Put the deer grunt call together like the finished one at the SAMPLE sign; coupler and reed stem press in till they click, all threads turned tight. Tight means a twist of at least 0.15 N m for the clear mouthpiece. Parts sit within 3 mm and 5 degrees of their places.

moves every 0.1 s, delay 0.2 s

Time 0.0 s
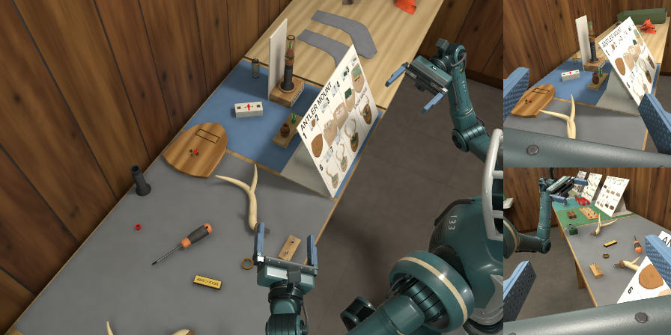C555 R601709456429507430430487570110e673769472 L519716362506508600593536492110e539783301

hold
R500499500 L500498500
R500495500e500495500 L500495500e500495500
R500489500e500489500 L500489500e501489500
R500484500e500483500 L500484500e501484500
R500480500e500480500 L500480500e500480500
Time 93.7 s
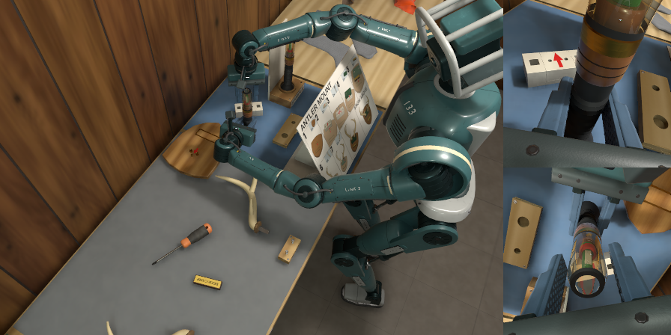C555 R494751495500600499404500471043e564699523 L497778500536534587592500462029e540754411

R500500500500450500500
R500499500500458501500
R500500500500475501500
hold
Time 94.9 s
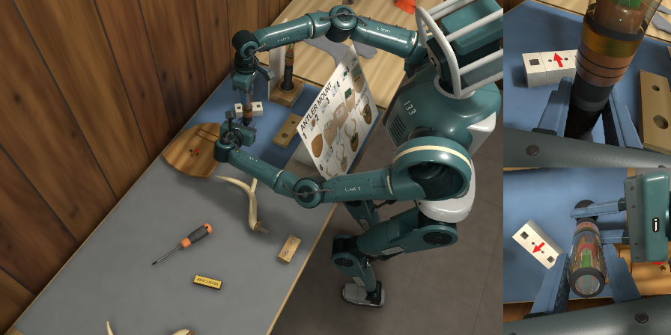C555 R494751495500600500465500406032e564699523 L497778500536533587592500462029e540754411

hold
R500500500500514500500
R500500500500530500500
R500500500500543499500
R500500500500551499500
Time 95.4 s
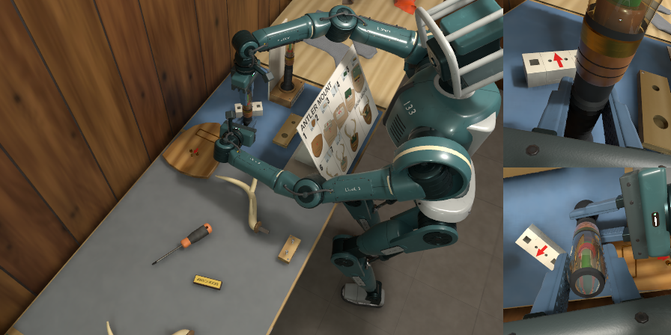C555 R494751495500600500446500416032e564699523 L497778500536533587592500462029e540754411

R500500500500555500500
R500500500500556500500
R500500500499556499500
R500500499500556499500
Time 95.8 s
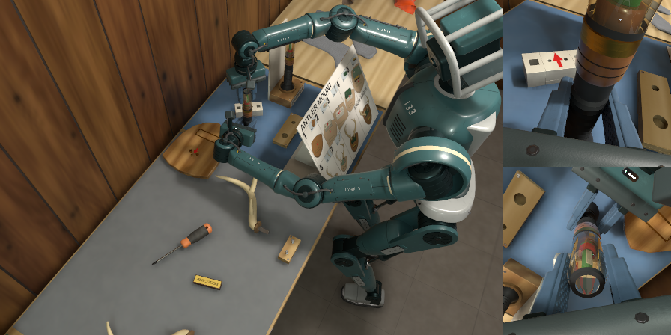C555 R494751495500600500402500479032e564698523 L497778500536534587592500462029e540754411

R500500499500557499500
R501500499500557500500
R501500500500556500500
R500500500499556499500e501494497
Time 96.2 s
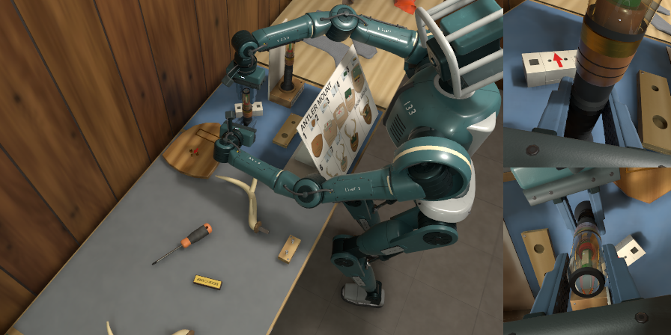C555 R494751495500600501419499559032e564698522 L497778500536533587592500462029e540754411

R500500499499556499500
R501500499500556499500
R501500499499556499500
R500500499499554499500
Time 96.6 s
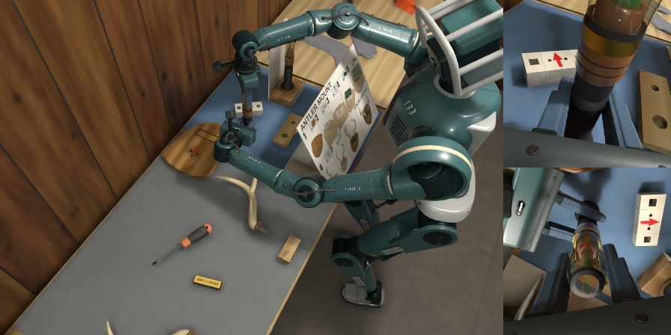C555 R494751495500600501500499600032e565695521 L497778500536534587592500462029e540754411

R500500499499547499500
R500500499499538500500
R501500499499532500500
R500500499499530500500
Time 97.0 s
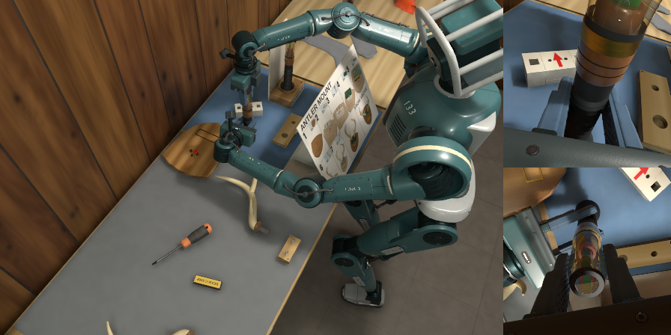C555 R494751495500600501556499583032e565694521 L497778500536534587592500462029e540754411

R500500499499528499500
R500500499499528500500
R500500500499529500500
R499500500499528500500
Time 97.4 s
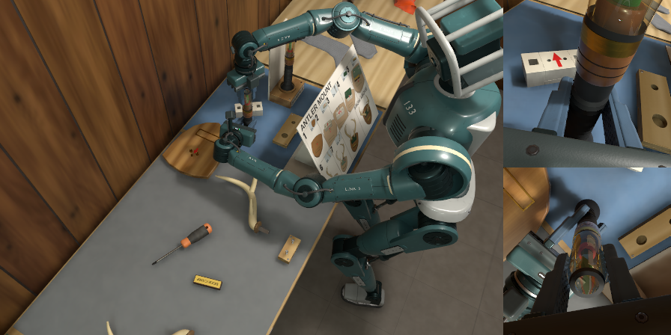C555 R494751495500600501585500552032e565694520 L497778500537533587592500461029e540754412

R499500500500521500500
R499500500500514500500
R500500500500511500500
R500500500500510501500
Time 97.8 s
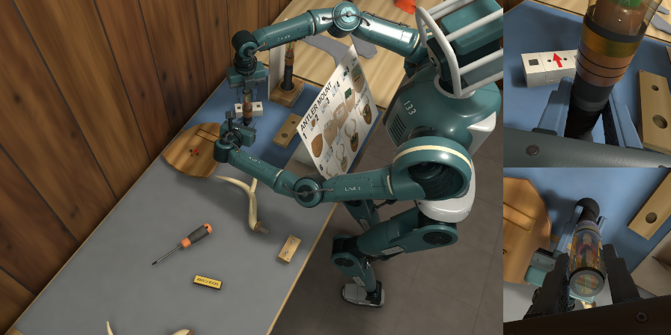C555 R494751495501600500597499524032e565694520 L497778500537533587592500461029e540754412

R499500500500510501500
R499500500500511500500
R499500500500511500500
R500500500500510500500
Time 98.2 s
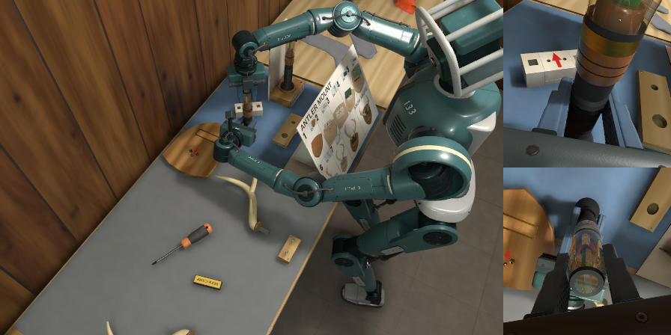C555 R494751495501600500599499510031e565693520 L497778500537533587592500461029e540754412

R500500500500499500500 L500500500500500500500
hold
hold
hold
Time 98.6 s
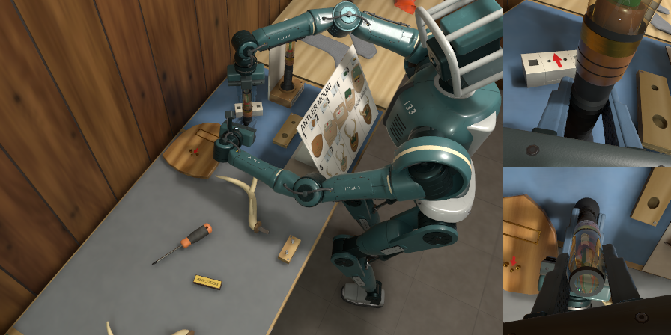C555 R494751495501600500600499506031e565693520 L497778500536533587592500461029e540754412

hold
R500500500500500500521 L500500500500500500521
hold
hold
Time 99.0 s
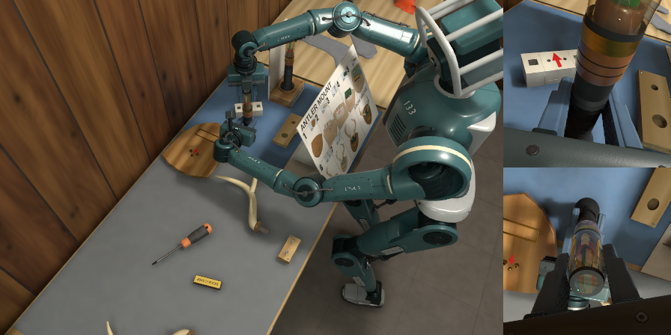C555 R494751495501600500600499507036e565693520 L497778500537533587592500461034e540754412

hold
hold
R500496500 L499499497
R500490500 L497497493
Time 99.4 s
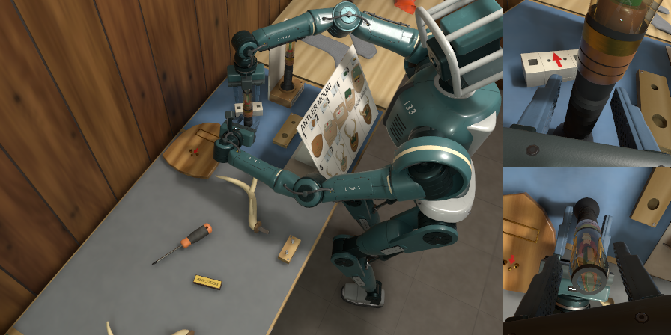C555 R494751495501600500600499507052e565693520 L497778500537533587592500461050e540754412

R501480500 L494494486
R502471499 L492491479
R506467498 L490490474
R513469496500500500508 L489490472500500500510
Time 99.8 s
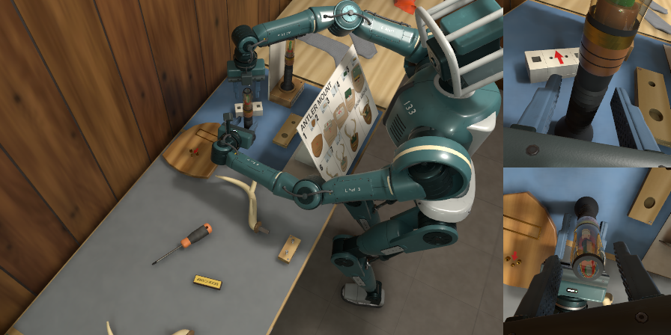C555 R495741495500600500600500507052e566690518 L494776493537534587592500461050e539753408

R520473495 L489489473
R524478493 L490490475
R521484493 L492493481
R515490495 L495495488
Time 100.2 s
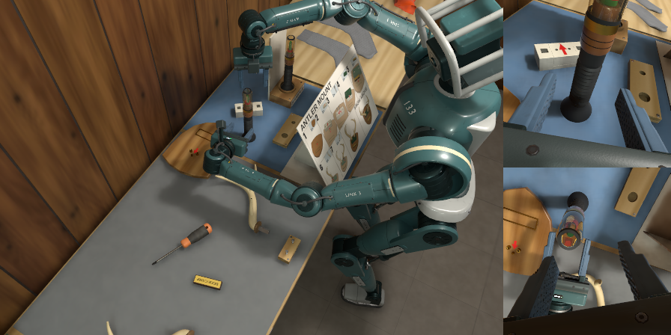C555 R502731493500600500600500507060e571681523 L490772483537534587592500461060e537751402

R508496498 L497498494
L499500498
R500500500
hold
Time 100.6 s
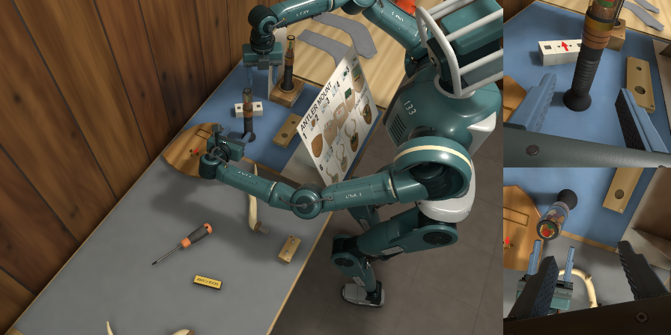C555 R506729491500600500600500507060e573678525 L488770480537534587592500461060e537750400

hold
hold
hold
hold
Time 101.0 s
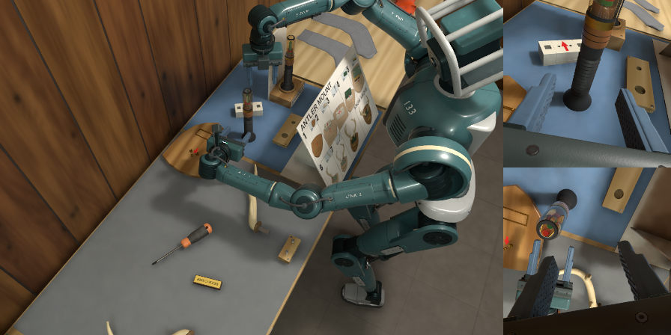C555 R506729491500600500600500507060e573678525 L489770480537534587592500461060e537750400

hold
hold
hold
hold
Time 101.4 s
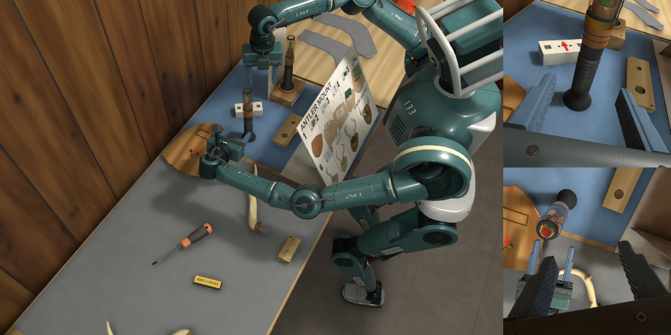C555 R506729491500600500600500507060e573678525 L489770480537534587592500461060e537750400

done
